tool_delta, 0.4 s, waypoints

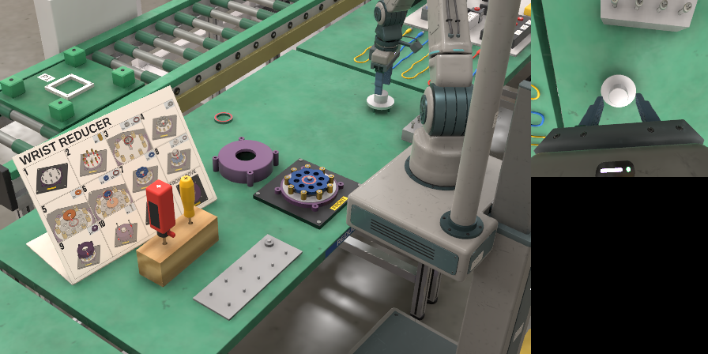R 332 1074 1906, -1 100 -1, -46 -1 -89, 58. Base. Camera 1152, 0 59 81, 100 0 0

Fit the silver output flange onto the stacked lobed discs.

R498497537500500500500 B500500500
